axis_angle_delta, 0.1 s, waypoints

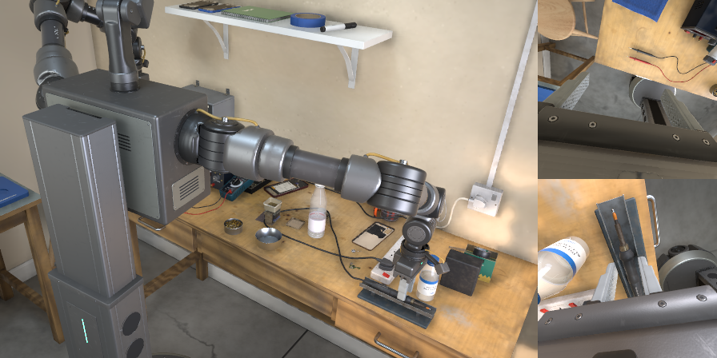R 336 -657 64, -1 1 -100, -99 13 1, 33. L 479 413 320, 0 0 -100, 0 -100 0, 110. Base. Camera -728 -837 950, 76 44 -48, 51 -86 3

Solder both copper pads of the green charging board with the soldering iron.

right position: 0.0 0.0 -1.0; rotation: -0.27 -0.71 -0.65 0.1
left position: -0.1 0.1 0.0
base: 0.1 0.0 0.0
